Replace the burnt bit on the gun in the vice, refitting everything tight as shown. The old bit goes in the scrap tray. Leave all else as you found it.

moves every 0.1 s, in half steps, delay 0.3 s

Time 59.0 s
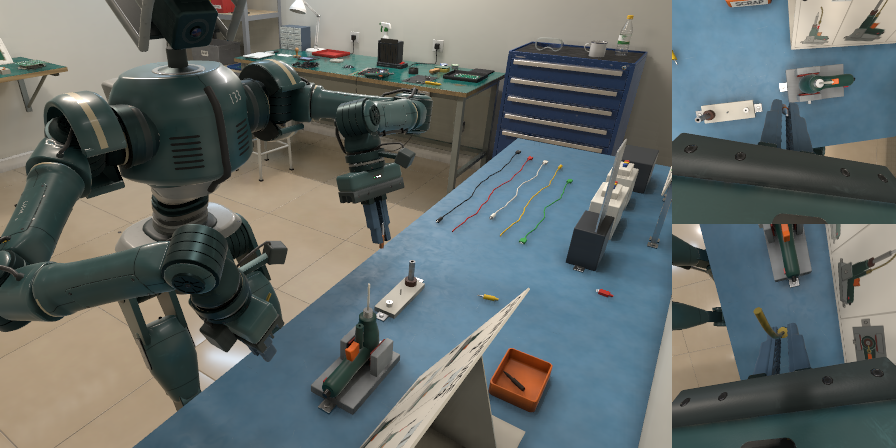C527 R474622386525591534581500441011e391596385 L518612445521594473419501441007e540577528

L485522466
L492534483
L497536494
L498524498
L500508500
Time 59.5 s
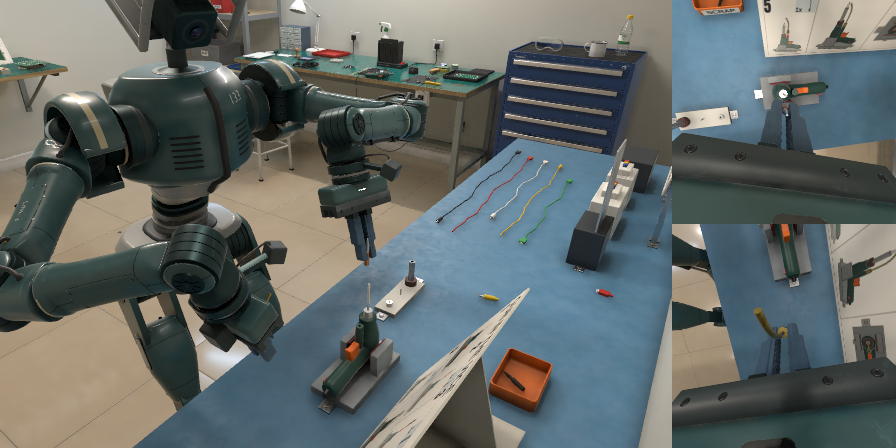C527 R474622386525591534581500441011e391596385 L512613431520594472419500441007e535575511

hold
hold
L505502492
L509506487
L509508489
L505510492
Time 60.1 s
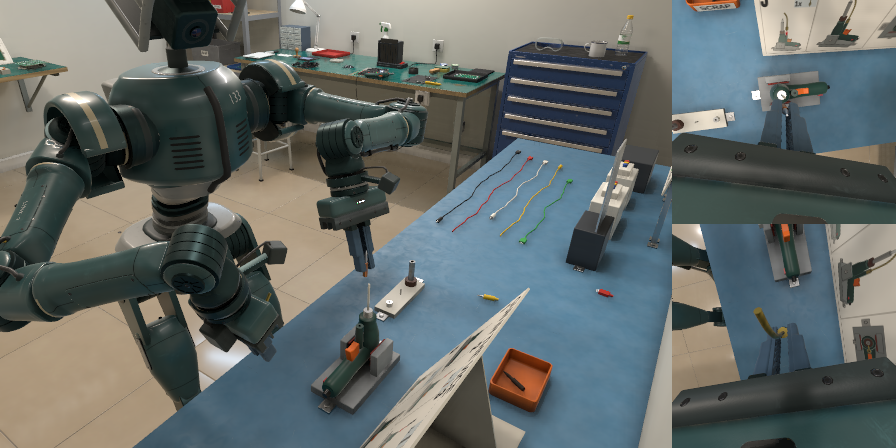C527 R474622386525591534581500441011e391596385 L512617430520594472419500441007e535578511

L500510496
L500512500
L500514500
L500518500
L500520500
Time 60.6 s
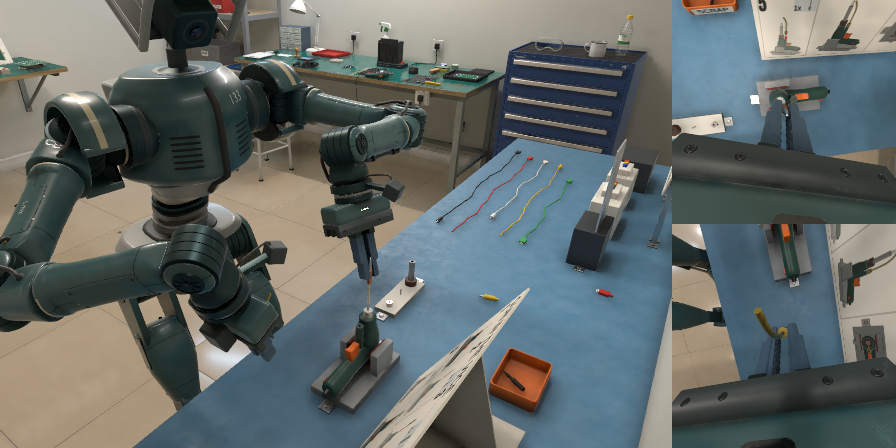C527 R474622386525591534581500441011e391596385 L513619428520594472419500441007e534579510

L500520500
L500516500
L500512500
L500508500
hold
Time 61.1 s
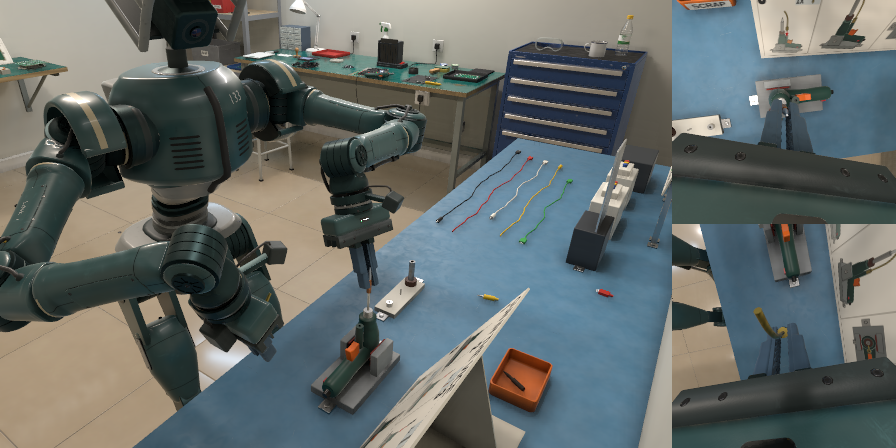C527 R474622386525591534581500441011e391596385 L513624428520594472419500441007e534581510

hold
L500500500502500500521
hold
hold
hold
hold
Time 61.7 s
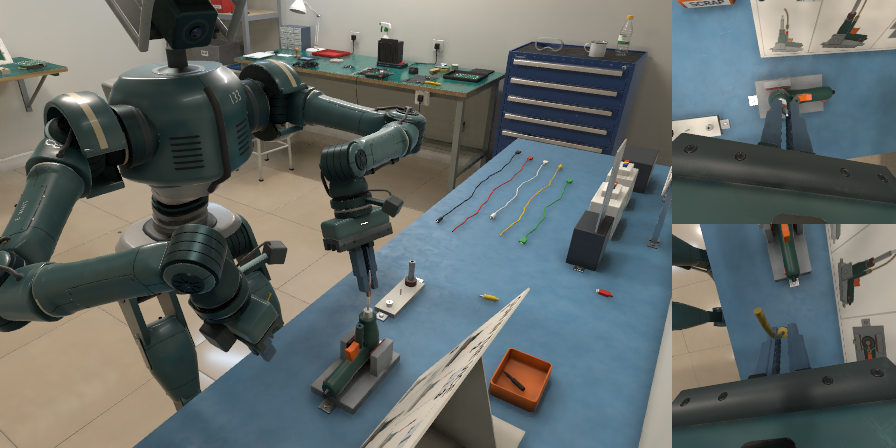C527 R474622386525591534581500441011e391596385 L513625428520594472419500441008e534582510

hold
L500496500
L500480500
L500460500
L500444502
L502438504
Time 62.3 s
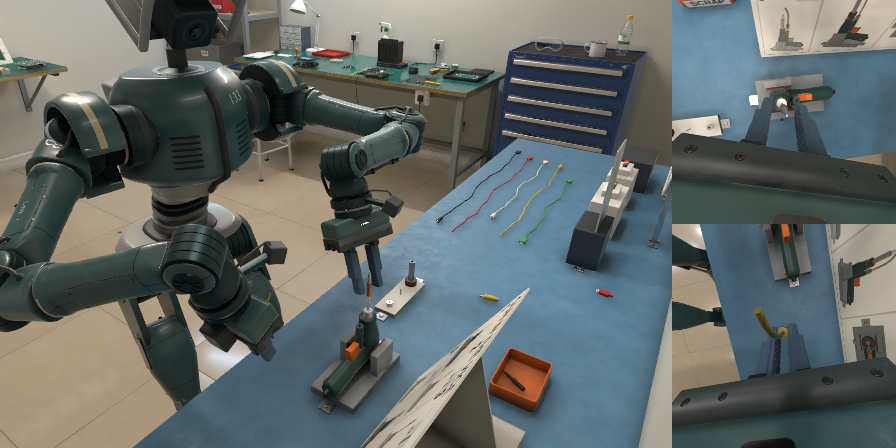C527 R474622386525591534581500441011e391596385 L513625428520594473419500441028e534582510

L507442515
L515454530
L526478555
L536502576
L541518589500500500500
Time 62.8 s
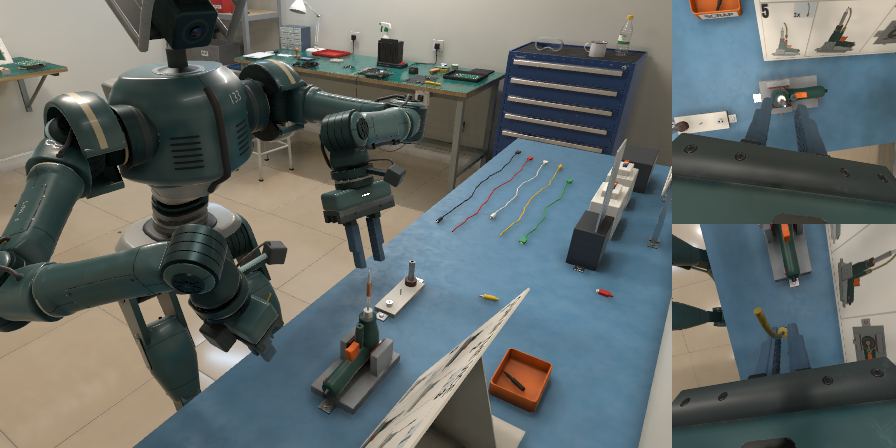C527 R474622386525591534581500441011e391596385 L514611429520594472419500441028e535575510

L543520593
L543520593500500498500
L545522593
L543524593e498504612
L543526591e490500614
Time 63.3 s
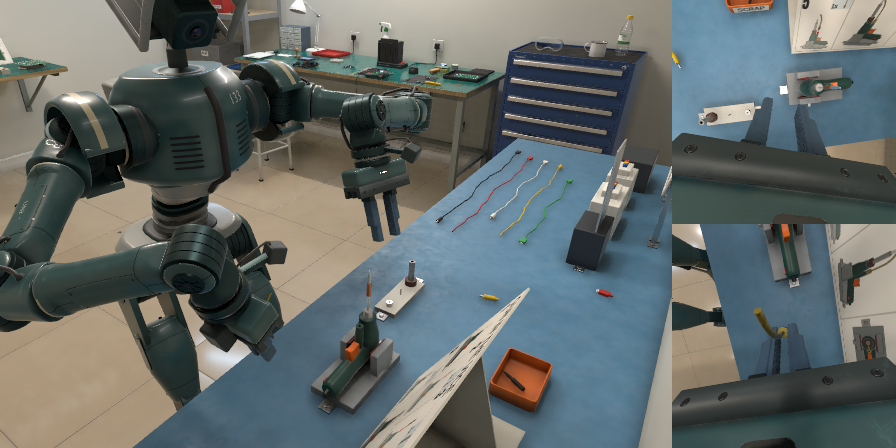C527 R474622386525591534581500441011e391596385 L522611449520594472419500441028e541576531

L539534586
L538542580
L531546568
L525550553
L518556540
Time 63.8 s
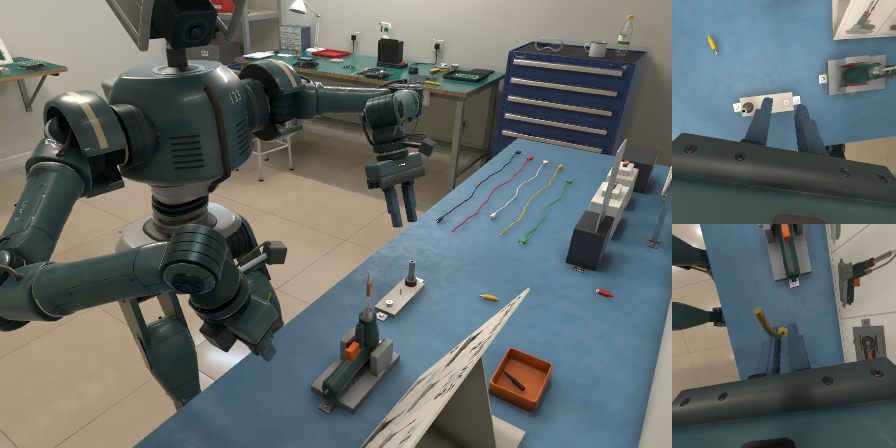C527 R474622386525591534581500441011e391596385 L533618474520594472419500441028e539578561

L515560532
L512564523502500498500
L510566517
L507568511500500500500
L503568506
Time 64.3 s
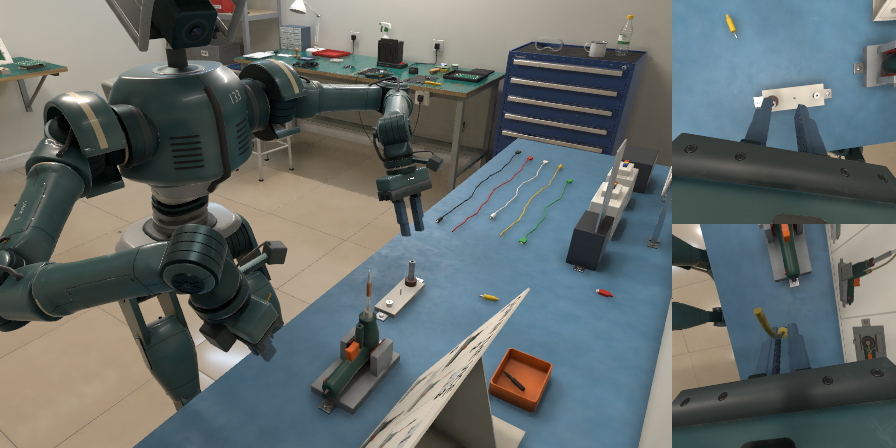C527 R474622386525591534581500441011e391596385 L539632487520594472419499441028e533580577

L500560504
L500550502
L498528500
hold
L500500500
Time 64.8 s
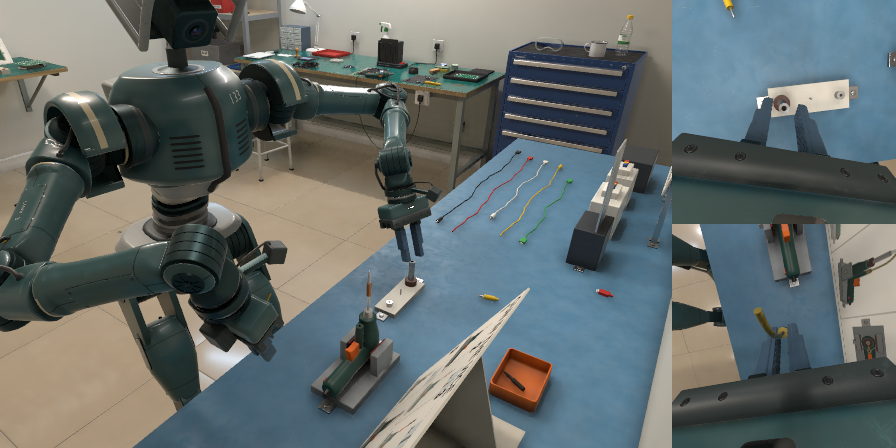C527 R474622386525591534581500441011e391596385 L540648490520594472419500441028e532585579

hold
L502502500500500500496
L500510500
L500518500
L500522500
L500522500
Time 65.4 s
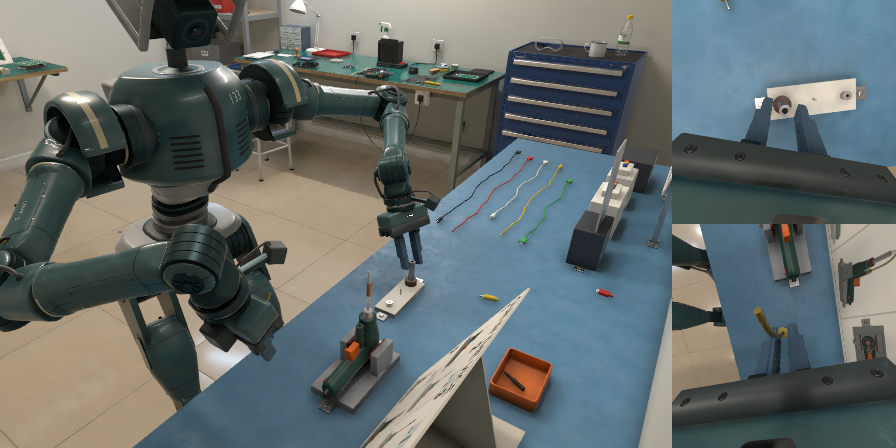C527 R474622386525591534581500441011e391596385 L540654490520594472419500441024e532586578

L498518500
L500514500e502498496
hold
hold
hold
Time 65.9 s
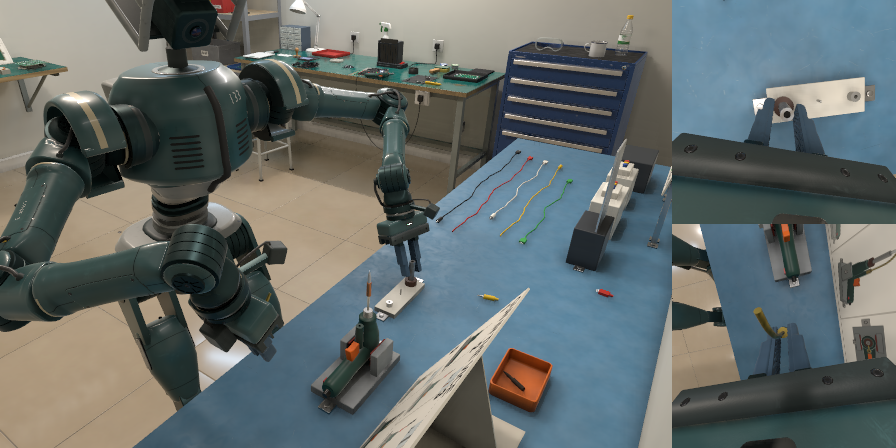C527 R474622386525591534581500441011e391596385 L540659490520594472419500441024e532588577

L500500500500500500476
hold
hold
hold
hold
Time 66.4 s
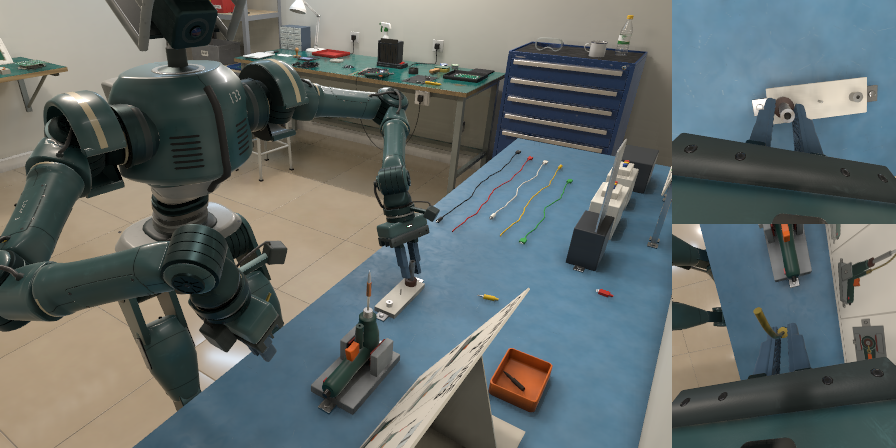C527 R474622386525591534581500441011e391596385 L540660490520594472419500441017e532587577

hold
L500492500
L500480500
L500468500
L498462502
L498448500
L500428500
